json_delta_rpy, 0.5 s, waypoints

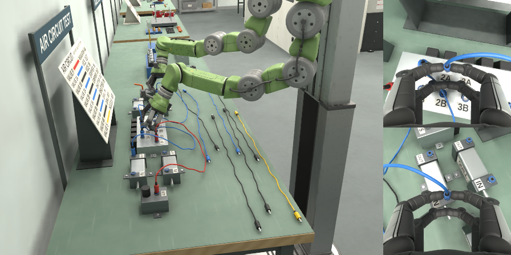R 537 -414 62, 21 53 -82, 93 -37 0, 7, tips 19 -11 130, 18 12 130, -18 5 131, -18 -5 131. L 617 -43 64, 57 8 -82, 14 -99 0, 7, tips 18 11 131, 18 -12 132, -18 -5 130, -18 5 130. Base. Camera 613 1318 709, -12 -89 -44, -99 15 -4

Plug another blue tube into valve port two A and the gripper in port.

{"right": {"position": {"x": -0.4, "y": 0.4, "z": -0.7}, "rotation": {"roll": 0.0, "pitch": 0.1, "yaw": 0.0}, "grip": 0.00, "thumb": {"thumb_x": -0.2, "thumb_y": 16.9, "thumb_z": -12.0}, "index": {"index_x": 3.0, "index_y": -28.0, "index_z": -21.0}, "middle": {"middle_x": 0.0, "middle_y": -26.6, "middle_z": -22.9}, "ring": {"ring_x": 0.0, "ring_y": 27.3, "ring_z": -23.4}}, "left": {"position": {"x": -1.6, "y": -3.4, "z": 4.8}, "rotation": {"roll": -0.1, "pitch": 0.1, "yaw": 0.1}, "grip": 0.00, "thumb": {"thumb_x": 0.0, "thumb_y": -10.0, "thumb_z": -7.0}, "index": {"index_x": 0.0, "index_y": 17.0, "index_z": -10.0}, "middle": {"middle_x": 0.0, "middle_y": 13.0, "middle_z": -9.0}, "ring": {"ring_x": 0.0, "ring_y": -14.0, "ring_z": -9.0}}}
